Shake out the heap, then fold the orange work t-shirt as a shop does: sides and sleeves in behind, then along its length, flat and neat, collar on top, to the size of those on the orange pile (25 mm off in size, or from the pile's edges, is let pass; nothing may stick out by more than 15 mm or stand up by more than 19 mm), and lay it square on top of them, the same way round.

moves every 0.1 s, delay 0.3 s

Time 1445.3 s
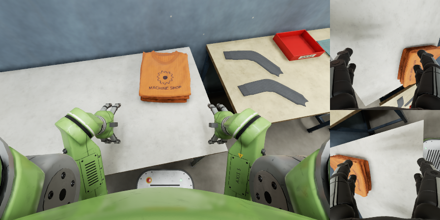C563 R550643305501591541500541409126t518426647i518574647m482574647r482426647e548625214 L447643305500591541500459591126t519574646i518426647m482426647r482574647e452628216 E500563

hold
hold
hold
hold
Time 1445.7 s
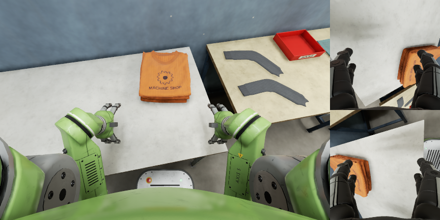C564 R550643304501591541500541409126t518426647i518574647m482574647r482426647e548625213 L447643305500591541500459591126t519574646i518426647m482426647r482574647e452628215 E500563

hold
hold
hold
hold
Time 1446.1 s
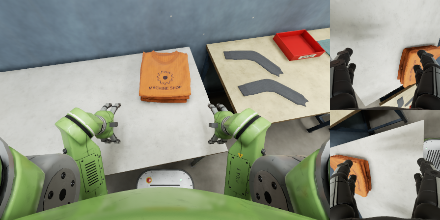C564 R550643305501591541500541409126t518426647i518574647m482574647r482426647e548625213 L447643305500591541500459591126t519574646i518426647m482426647r482574647e452628215 E500563

hold
hold
hold
hold
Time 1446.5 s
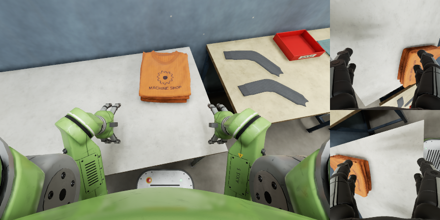C564 R550643305501591541500541409126t518426647i518574647m482574647r482426647e548625213 L447643305500591541500459591126t519574646i518426647m482426647r482574647e452628215 E500563

done
